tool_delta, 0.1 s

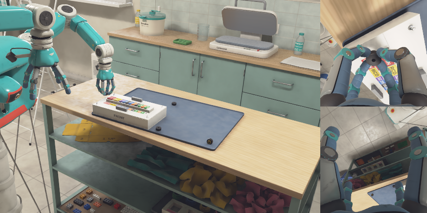R -334 389 992, 0 100 0, 26 0 97, 126, tips 0 -73 123, 72 0 123, 0 72 123, -72 0 123. L -252 655 1634, 0 100 0, 22 0 98, 19, tips 0 16 122, 16 0 122, 0 -16 122, -16 0 122. Base. Camera 756, 1 40 91, 100 -4 0

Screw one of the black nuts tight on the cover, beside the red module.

R500500500500500500500 L515459500500500458485t500488494i482500490m500518490r517500491 B500500500
